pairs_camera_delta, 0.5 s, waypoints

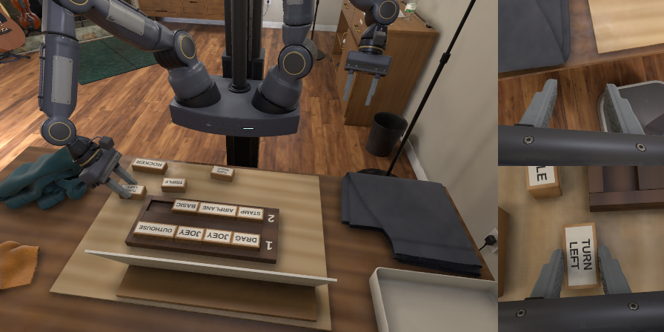R -336 62 794, 52 65 55, -8 68 -73, 35. L 304 -188 799, -20 95 23, -93 -26 26, 50. Base. Camera 629, 2 -73 -68

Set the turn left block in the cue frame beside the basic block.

R: position x=+15 y=-21 z=-31 rotation rx=-0.1 ry=+0.0 rz=+0.0 grip=-35 | L: position x=+0 y=+0 z=+0 rotation rx=+0.0 ry=+0.0 rz=+0.1 | base forward=+0 left=+0 turn_left=+0.0
